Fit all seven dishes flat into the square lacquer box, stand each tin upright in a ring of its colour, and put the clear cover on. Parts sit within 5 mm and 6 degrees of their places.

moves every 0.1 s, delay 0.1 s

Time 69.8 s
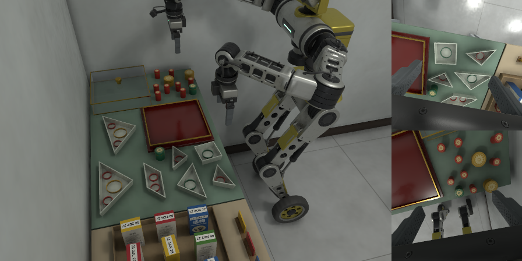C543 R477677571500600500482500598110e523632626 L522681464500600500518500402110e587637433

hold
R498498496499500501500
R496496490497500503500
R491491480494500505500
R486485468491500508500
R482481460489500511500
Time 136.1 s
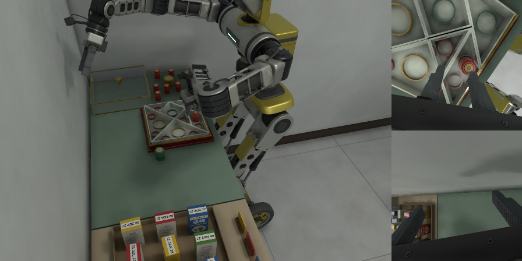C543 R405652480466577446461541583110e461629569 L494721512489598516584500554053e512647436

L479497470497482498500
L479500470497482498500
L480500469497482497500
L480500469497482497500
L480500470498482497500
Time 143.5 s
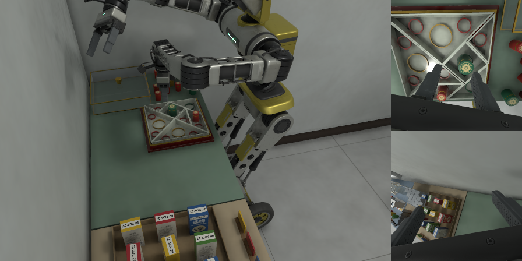C543 R427625466470558425435545561110e463622571 L468708522500600500501500600048e498639458

R517479490495494503500
R510487493497496501500e504493498
R505494497e502496500
hold
R500501500
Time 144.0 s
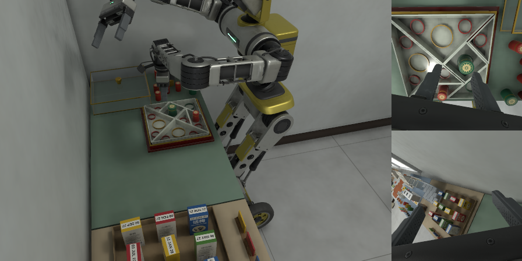C543 R436615461475550417427547550110e465619570 L467707522500600500500500600048e498638458

hold
hold
hold
B500500496
B499500485
B497500469
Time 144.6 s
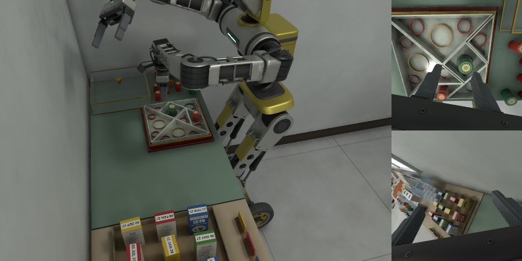C543 R435615462474550417428547551110e465619570 L467707523500600500501500600048e498638458

R499500502 L500500501 B495500454
B494500442
L500500501 B494500435
R500500501 L500500501 B494501432
B494501434
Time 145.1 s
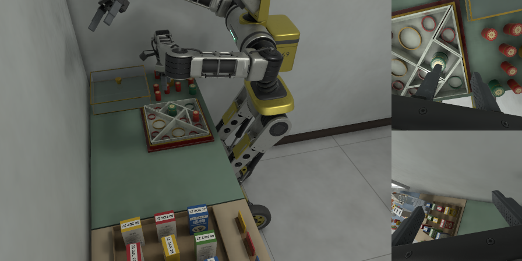C543 R423615491458550424440547565110e473619588 L468707543500600500522500598048e486638472

B494500440
B495500450
R500500499 B496500463
B498500478
R500500498
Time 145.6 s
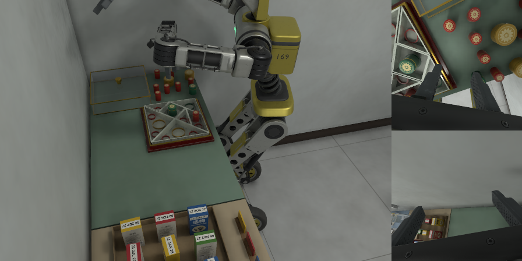C543 R419615518444550434453547575110e487620606 L472707561500600500540500592048e475638490

R500500498 L500500499
hold
R500500500500500501500 L500499499
hold
hold
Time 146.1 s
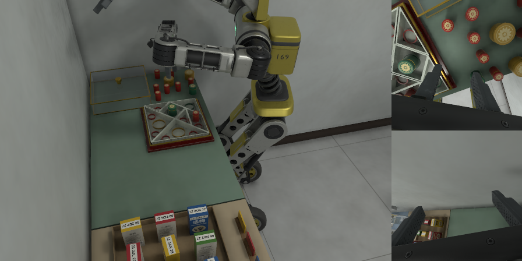C543 R419615518444550434453547575110e488619606 L472707561500600500540500591048e474638490

hold
L498505503
L495513508500499500495
L490524515500497500500
L486531519500496500500
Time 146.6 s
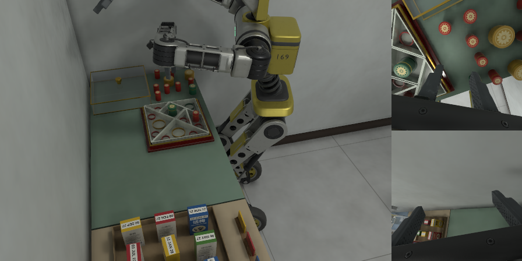C543 R418615519444550434453547575110e488620606 L470711564500600500539500592043e474640492

L487532520500497500500
L488529518500497500500
L491521513
L495512508500499501500
L498505503
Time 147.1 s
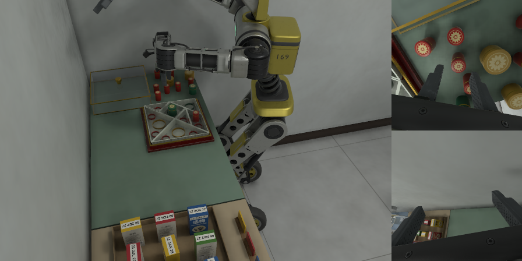C543 R418615519444550434453547575110e488620606 L464726573501600500534500594043e475651504

hold
hold
L499507500501500500500e500501501
L499515500
L500517500
